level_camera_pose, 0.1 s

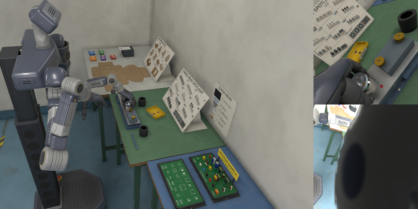R -267 739 966, 0 100 1, 42 -1 91, 96, tips 15 -12 123, 21 106 124, 4 106 125, -13 107 122, -28 104 102. L -135 1050 1451, 1 100 -2, -100 1 4, 37, tips 15 -21 125, 21 -72 126, 4 -72 124, -12 -66 122, -27 -69 110. Base. Camera 1106, 4 57 82, 100 -7 0
R433685491500600501542499591096t500500500i500500500m500500500r500500500l500500500 L466763613501600498400501504037t500500500i500500500m500500500r500500500l500500500 B500500500

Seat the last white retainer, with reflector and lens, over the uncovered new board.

L466763613501600498400501504050t500508500i500492500m500491501r500489500l500488500
